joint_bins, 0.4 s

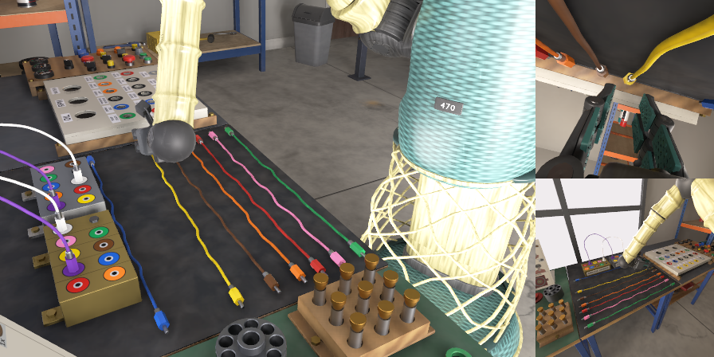R joints 131 27 8 109 -85 -94 -17, 605 -533 50, -35 -86 -38, 93 -38 0, 35. Torso joints 474. Base. Camera 1183 324 531, -66 -56 -51, -65 76 0

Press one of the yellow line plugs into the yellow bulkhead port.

123 128 128 119 140 124 131 43 128 128 128 128
